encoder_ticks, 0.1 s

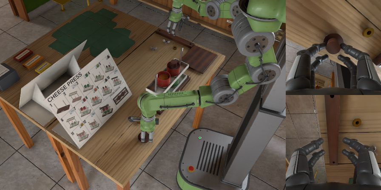R joints 34 13 38 33 31 -100 -78, 486 -474 71, 0 0 -100, 26 97 0, 49, tips 19 -33 147, 18 32 146, -18 32 146, -18 -33 146. L joints 21 -29 58 54 150 99 -127, 388 316 33, 0 0 -100, 25 -97 0, 33, tips 18 24 147, 18 -25 146, -18 -22 146, -18 20 146. Torso joints 830. Base. Camera 155 1017 1203, 22 -61 -76, -94 -35 0
2438,2194,2477,2422,2399,907,1159,49,19,-33,147,18,32,146,-18,32,146,-18,-33,146,2291,1716,2709,2659,3753,3176,601,33,18,24,147,18,-25,146,-18,-22,146,-18,20,146,830,0,0,2048

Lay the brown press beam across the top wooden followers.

2438,2193,2479,2423,2399,906,1159,49,19,-33,146,18,32,146,-18,32,146,-18,-32,146,2292,1715,2710,2660,3753,3178,599,15,18,16,145,18,-16,145,-18,-16,145,-18,16,145,830,0,0,2048
